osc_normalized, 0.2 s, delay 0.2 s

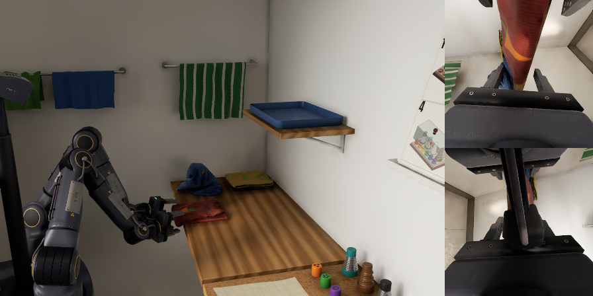R 535 11 7, 89 42 -20, 25 -7 96, 66. L 564 123 9, 96 17 -24, -25 7 -97, 66. Base. Camera -18 -1381 729, 46 85 -27, 88 -48 -1

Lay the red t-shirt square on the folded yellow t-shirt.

[0.005, -0.003, 0.001, 0.000, 0.000, 0.000, 0.08, 0.000, 0.000, 0.000, -0.006, -0.011, 0.001, 0.09, 0.000, 0.000, 0.000]
